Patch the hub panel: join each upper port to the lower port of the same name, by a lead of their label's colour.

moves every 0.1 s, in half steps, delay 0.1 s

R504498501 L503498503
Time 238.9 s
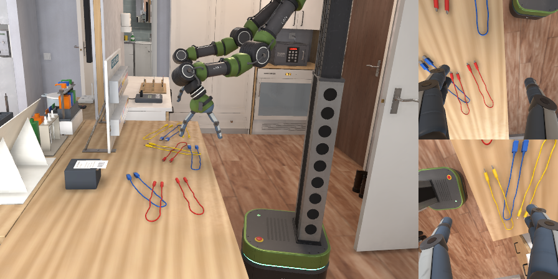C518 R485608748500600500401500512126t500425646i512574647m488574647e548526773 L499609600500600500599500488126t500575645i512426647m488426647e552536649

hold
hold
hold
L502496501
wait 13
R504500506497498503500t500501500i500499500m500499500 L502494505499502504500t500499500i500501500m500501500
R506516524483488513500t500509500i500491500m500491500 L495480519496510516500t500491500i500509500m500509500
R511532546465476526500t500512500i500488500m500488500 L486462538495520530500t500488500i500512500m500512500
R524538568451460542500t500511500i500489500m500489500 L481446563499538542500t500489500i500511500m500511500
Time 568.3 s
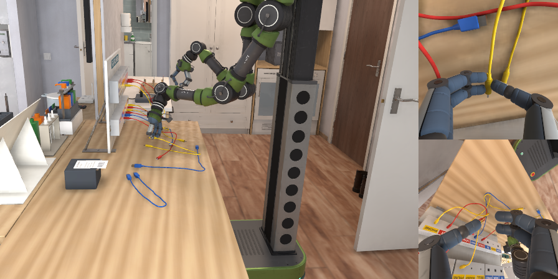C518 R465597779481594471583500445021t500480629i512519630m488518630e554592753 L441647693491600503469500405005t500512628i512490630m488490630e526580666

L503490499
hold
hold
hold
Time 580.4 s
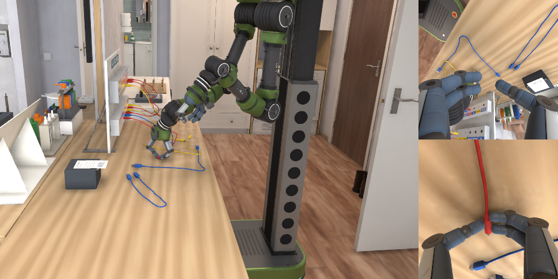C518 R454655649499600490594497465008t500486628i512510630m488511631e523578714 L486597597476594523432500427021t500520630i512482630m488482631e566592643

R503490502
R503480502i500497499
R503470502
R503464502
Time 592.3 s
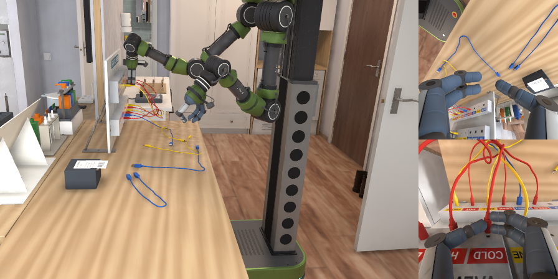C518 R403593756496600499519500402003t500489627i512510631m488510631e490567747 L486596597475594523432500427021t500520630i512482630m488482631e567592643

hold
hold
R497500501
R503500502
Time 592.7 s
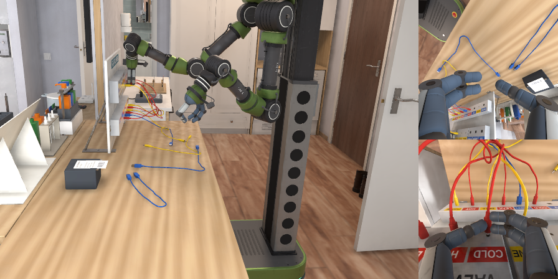C518 R403593756496600499519500402003t500490627i512510631m488510631e489566747 L486596597475594523432500427021t500520630i512482630m488482631e566592643

R512500503
R519500503
R522498503
R521498502t500506497i500492495m500493496
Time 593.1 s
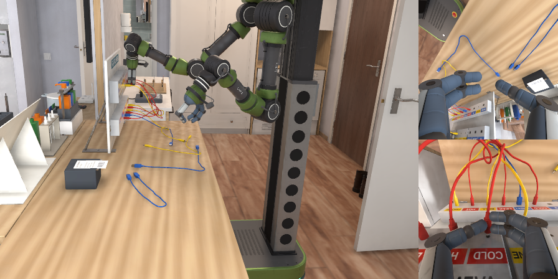C518 R403594756495600499519500402003t500490627i512510631m488510631e491568747 L486597597476594523432500427021t500520630i512482630m488482631e566592643

R516498501
hold
hold
hold
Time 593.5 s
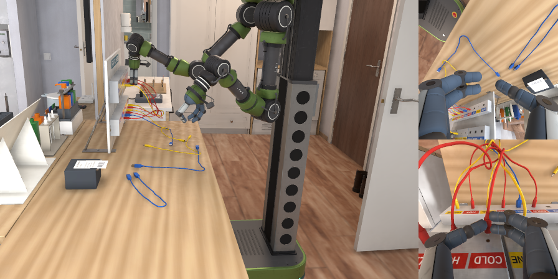C518 R406593756495600499519500402003t500490627i512510631m488510631e492569747 L486596597476594523432500427021t500520630i512482630m488482631e567592643

hold
hold
hold
R499496502
R494494501499498502500
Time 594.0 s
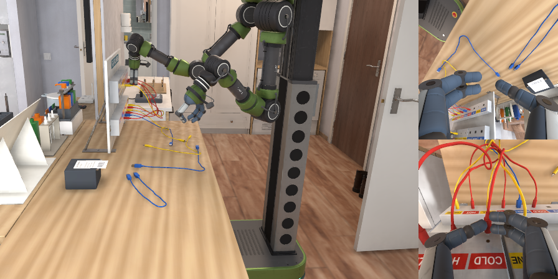C518 R406594756495600499519500402003t500490627i512510631m488510631e492569747 L486597597476594523432500427021t500520630i512482630m488482631e567592643

R493492500
R493492500
R493496500
R493500500
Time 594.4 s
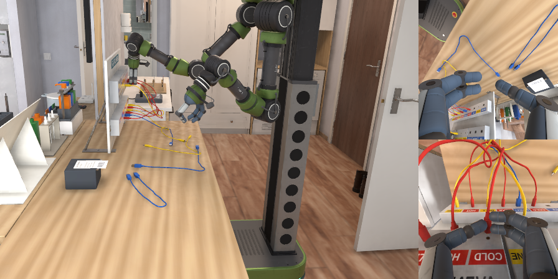C518 R405593756495600499520500402003t500490627i512510631m488510631e492568747 L486597597476594523432500427021t500520630i512482630m488482631e567592643

R493504500
R496504499
R496504499
hold
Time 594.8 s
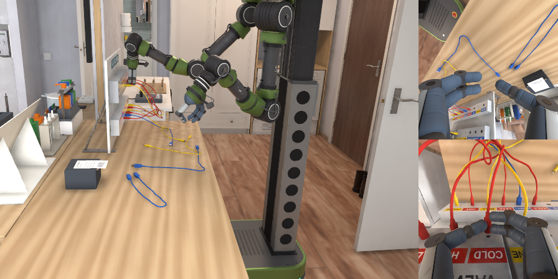C518 R403593756495600499520500402003t500490627i512510631m488510631e491568747 L486597597476594523432500427021t500520630i512482630m488482631e567592643

R497500501
R496498499
R491496499
R488496499
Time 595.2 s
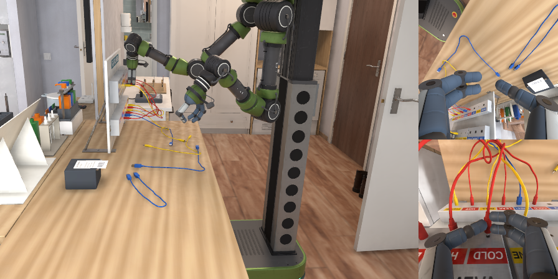C518 R403594756495600499520500402003t500490627i512510631m488510631e490567747 L486596597476594523432500427021t500520630i512482630m488482631e567592643

hold
hold
hold
hold
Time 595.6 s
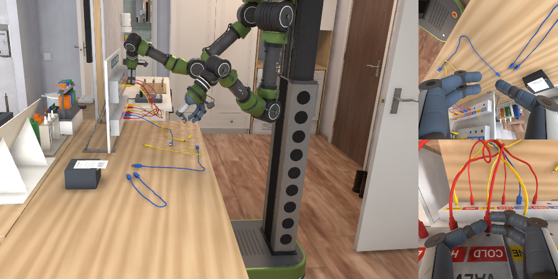C518 R403593756495600499520500402003t500490627i512510631m488510631e490567747 L486596597475594523432500427021t500520630i512482630m488482631e566592643

R497500501t500506498i500491494
R502502501
R511502502
R519500503
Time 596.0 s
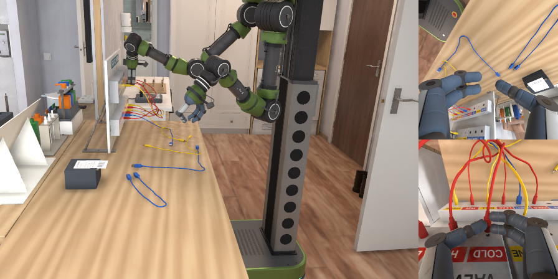C518 R403593756494600499520500402003t500490627i512510631m488509631e490567747 L486596597476594523432500427021t500520630i512482630m488482631e566592643

R522500503
R521498504500500500500
R515498503
hold
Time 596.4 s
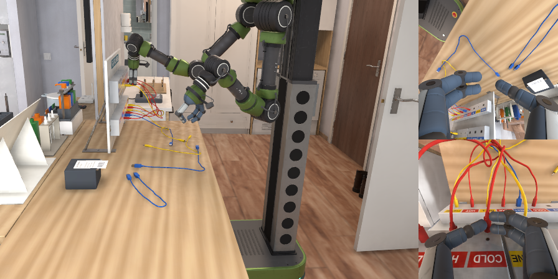C518 R405594756494600499520500402003t500489628i512510631m488509631e492569747 L486597597476594523432500427021t500520630i512482630m488482631e566592643

R504498501
hold
hold
R500494500499500504500
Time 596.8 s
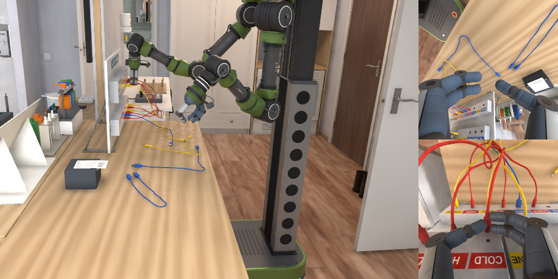C518 R406594756494600499520500402003t500489628i512510631m488509631e493569747 L486597597476594523432500427021t500520630i512482630m488482631e567592643

R497490501500500507500
R496486499499500509500
R494488498499500509500
R492492497
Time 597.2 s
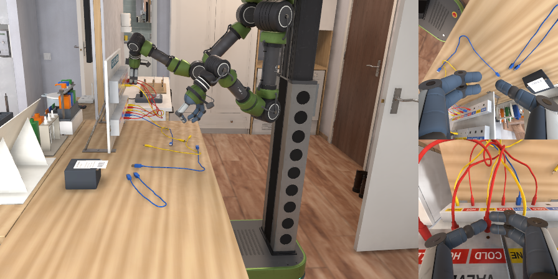C518 R405592756491600498520500402003t500489628i512510631m488509631e493570747 L486596597476594523432500427021t500520630i512482630m488482631e567592643

R494498498499500504500
R493502500
R494504501
R496504499
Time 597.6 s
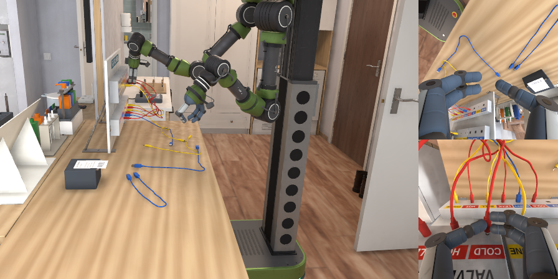C518 R403592756489599498520500402003t500489628i512510631m488509631e493570747 L486597597476594523432500427021t500520630i512482630m488482631e567592643

R497502501
R497500501
R496498499
R493496500
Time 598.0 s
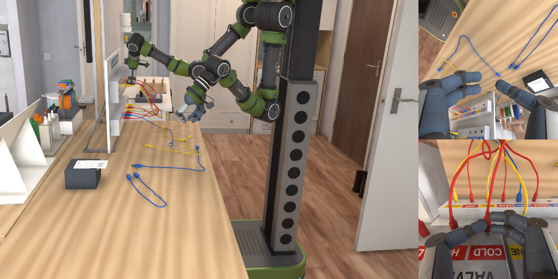C518 R403593756489599498520500402003t500489628i512510631m488509631e493569747 L486596597476594523432500427021t500520630i512482630m488482631e567592643

R491496499
hold
hold
hold
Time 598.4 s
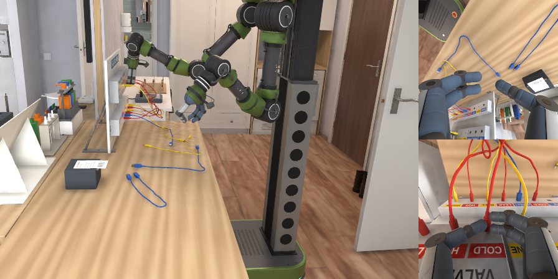C518 R402592756489599498519500402003t500489628i512510631m488509631e492569747 L486596597476594523432500427021t500520630i512482630m488482631e567592643

hold
R499500502
R499502502
hold
R497502501
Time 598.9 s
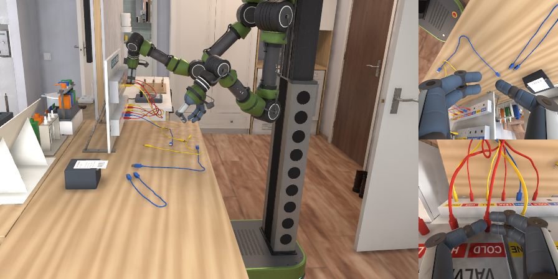C518 R402592756488599498520500402003t500489628i512510631m488509631e492569747 L486596597476594523432500427021t500520630i512482630m488482631e566592643

R496500499
hold
hold
hold
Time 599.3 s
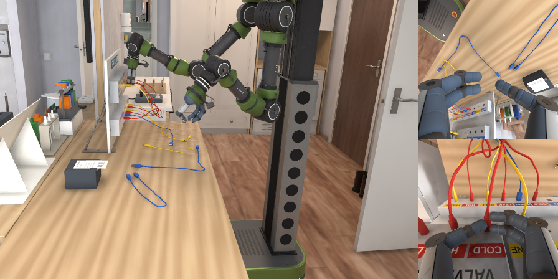C518 R402592756488599498519500402003t500489628i512510631m488509631e492569747 L486596597475594523432500427021t500520630i512482630m488482631e566592643

R493500500t500512492i500487491m500489494
R490500501t500519484i500481486m500483489
R488500499t500520483i500480485m500482488
R486500500m500481488
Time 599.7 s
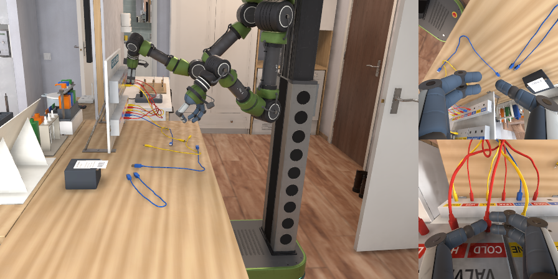C518 R402593756489599498519500402003t500490627i512510631m488510631e491568747 L486596597476594523432500427021t500520630i512482630m488482631e566592643

R485498497
R488498497t500519485
R494498498i500481487m500480487
R498500499
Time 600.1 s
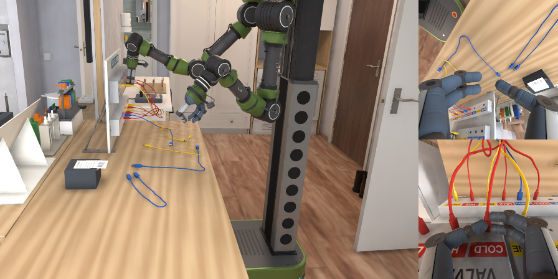C518 R401593756489599498519500402003t500490626i512510631m488510631e491568747 L486596597475594523432500427021t500520630i512482630m488482631e566592643

hold
hold
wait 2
R499498497t500511493i500489494m500489494
R501498498t500500499i500499500m500499500
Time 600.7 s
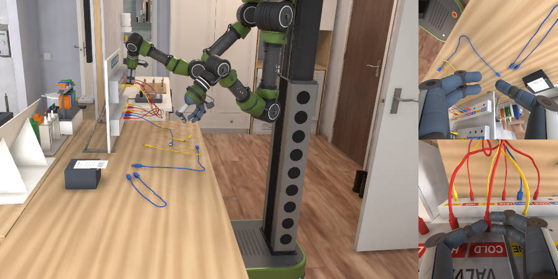C518 R401593756488599498519500402003t500490627i512510631m488510631e491568747 L486596597476594523432500427021t500520630i512482630m488482631e566592643

Rt500498500i500501500m500501500
R503500499t500497500i500503500m500503500
Rt500496500i500504499m500505500
Rt500494501i500507500m500508500
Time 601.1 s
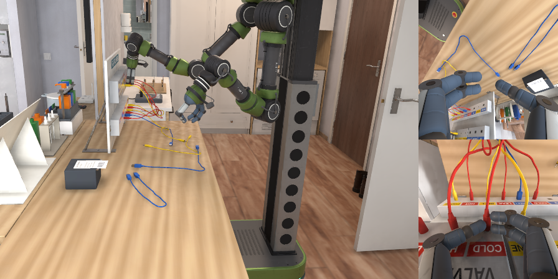C518 R401593756488599498520500402008t500487627i512512631m488512631e491568747 L486597597476594523432500427021t500520630i512482630m488482631e566592643

R506502502500502500500t500495502i500506500
R508506503499504502500
Rt500498502
Rm500500499
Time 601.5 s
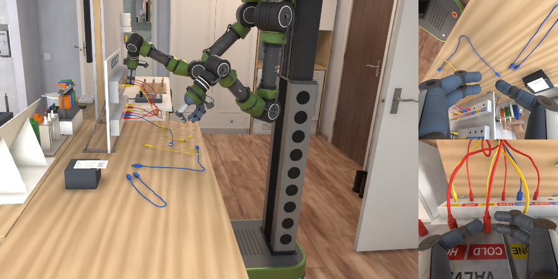C518 R402593756488599498518500402019t500482628i512518631m488518631e492569747 L486596597476594523432500427021t500520630i512482630m488482631e567592643

R502500501500502500500
hold
hold
hold
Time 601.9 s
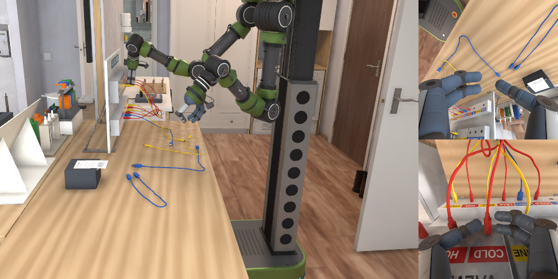C518 R402594756488599498517500402020t500481629i512518631m488518630e492569747 L486597597476594523432500427021t500520630i512482630m488482631e567592643

Rt500505500i500494499m500495500
hold
Rt500505500m500495500
Rt500505500i500495500m500495500
Rt500505500i500496500m500495500
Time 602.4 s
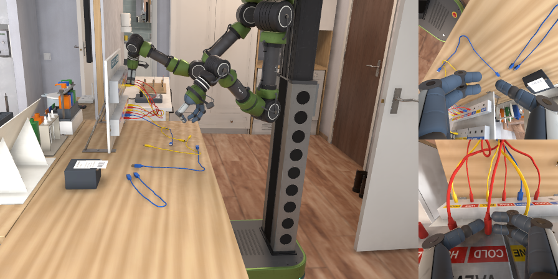C518 R402594756488599498517500402009t500486630i512513630m488513630e492569747 L486597597476594523432500427021t500520630i512482630m488482631e567592643

Rt500501500i500500501m500499500
Rt500503497i500498498m500498498
Rt500507495i500495497m500495497
Rt500510493i500493496m500493496
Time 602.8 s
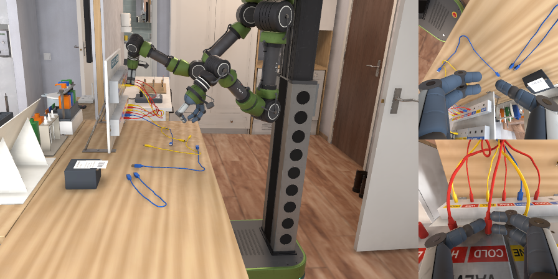C518 R402594756488599498517500402007t500488629i512512631m488511631e492569747 L486597597476594523432500427021t500520630i512482630m488482631e567592643

hold
Rt500508495i500493496
Rm500493497
hold
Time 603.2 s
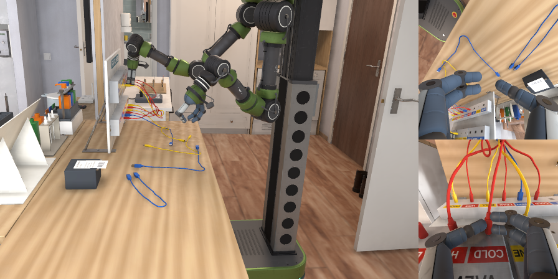C518 R402594756488599498517500402005t500489628i512511630m488511630e492569747 L486597597476594523432500427021t500520630i512482630m488482631e567592643

hold
Rt500513492i500488493m500489494
R500496500t500520484i500482488m500483489
R496496499t500521483i500481487m500482488
R488496499t500520485
R482496498t500519485i500481488
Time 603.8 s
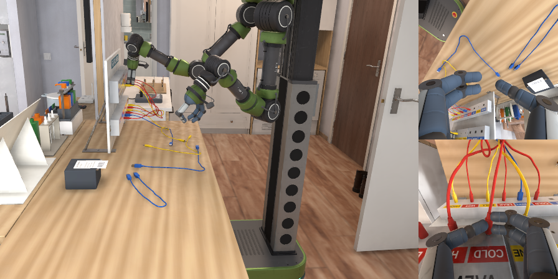C518 R402594756488599498517500401002t500492626i512511630m488511630e492569747 L486596597476594523432500427021t500520630i512482630m488482631e567592643

R478496497
hold
hold
R491496499
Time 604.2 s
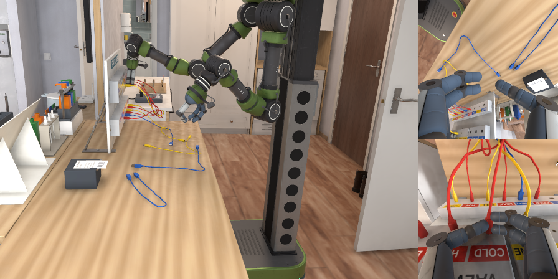C518 R401594756489599498517500401002t500492626i512511630m488511630e490567747 L487596597475594523432500427021t500520630i512482630m488482631e566592643

R497496498
R498496499
hold
hold
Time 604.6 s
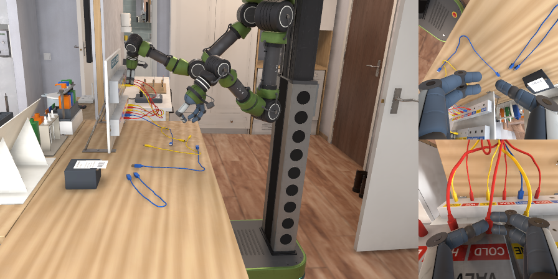C518 R401594756488599498517500402002t500492626i512511630m488511630e491568747 L486596597476594523432500427021t500520630i512482630m488482631e566592643

hold
R500496500
R504496501
hold
hold
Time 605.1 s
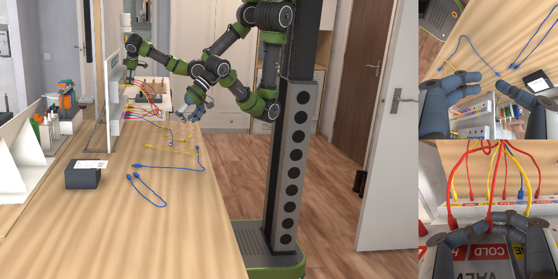C518 R401594756488599498517500402002t500492626i512511630m488511630e491568747 L486596597476594523432500427021t500520630i512482630m488482631e566592643

R500496500
R494496498
R488496499
R484496499
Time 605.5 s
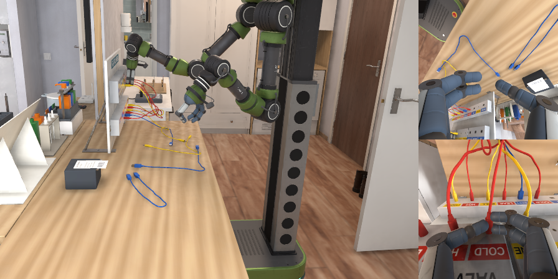C518 R401594756488599498517500402002t500492626i512511630m488511630e491568747 L486596597476594523432500427021t500520630i512482630m488482631e567592643

R484496499
hold
R493496500
R497498501
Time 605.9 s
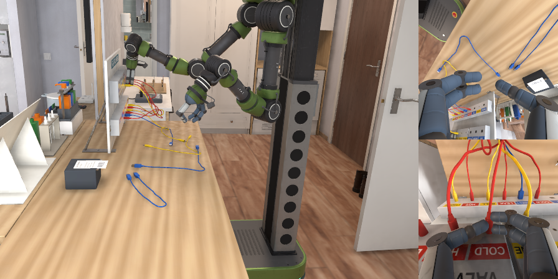C518 R400594756489599498517500402002t500492626i512511630m488511630e490567747 L487596597475594523432500427021t500520630i512482630m488482631e566592643

R499498502
hold
hold
hold
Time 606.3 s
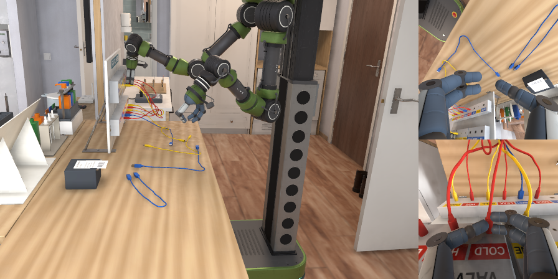C518 R401594756488599498517500402002t500492626i512511630m488511630e491568747 L486597597476594523432500427021t500520630i512482630m488482631e566592643

R503498499t500514489i500485491m500485491
R507498500t500505497i500495498m500495498
Rt500499500i500501500m500501500
Rt500498500i500502500m500502500
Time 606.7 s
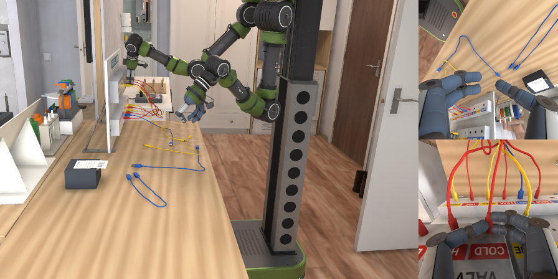C518 R401593756488599498517500402003t500491626i512511631m488512631e491568747 L486597597476594523432500427021t500520630i512482630m488482631e566592643

Rt500497500i500503500m500503499
Rt500496500i500504500m500504499
Rt500492502i500505500m500505500
R503498502t500491503m500504500
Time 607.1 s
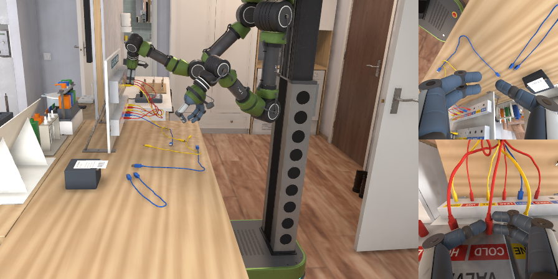C518 R401594756488599498517500402011t500487626i512515631m488515631e492568747 L486597597476594523432500427021t500520630i512482630m488482631e567592643

Rt500495503
hold
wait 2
R504496501
R519482503
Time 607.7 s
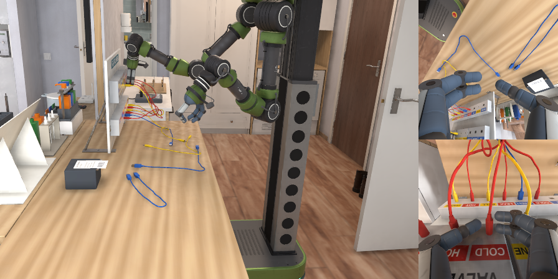C518 R401593756488599498517500402020t500481630i512518631m488518631e492569747 L486597597476594523432500427021t500520630i512482630m488482631e567592643

R538464504
R565450510501498503500
R588444516501496506500
R612454524498484506500
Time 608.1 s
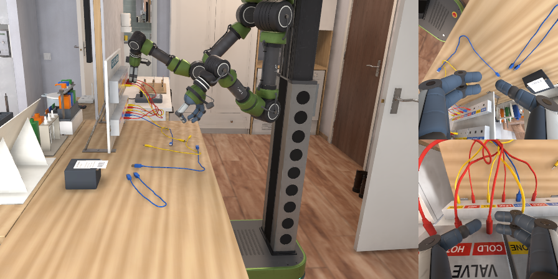C518 R406589757487599498518500402020t500481630i512518631m488518631e494571748 L486597597476594523432500427021t500520630i512482630m488482631e567592643

R626470534497472505500
R636494545494454508500
R638514553494440513500
R635528557492430516500
